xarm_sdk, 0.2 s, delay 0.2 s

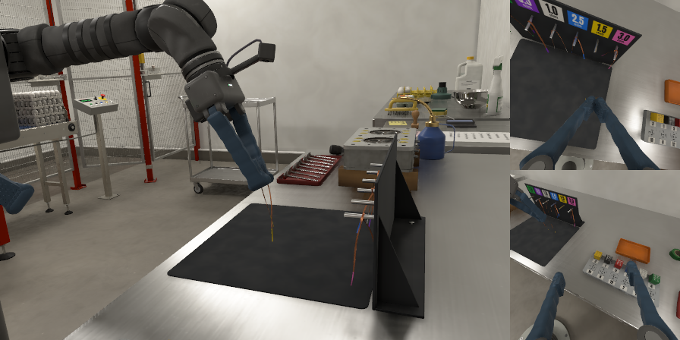R 494 -332 193, 74 18 -65, 37 -92 17, 124. L 685 -59 142, 45 -15 -88, -10 -99 12, 0. Camera 805 -610 299, -22 95 -25, 98 21 -5
right.set_servo_cartesian([494.5, -332.3, 192.6, 165.6, -48.1, 32.6])
right.set_gripper_position(850)
left.set_servo_cartesian([685.4, -59.1, 142.2, 172.1, -27.0, -1.9])
left.set_gripper_position(0)

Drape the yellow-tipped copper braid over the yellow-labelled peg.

left.set_servo_cartesian([737.6, -48.3, 165.1, 174.3, -39.6, -18.3])
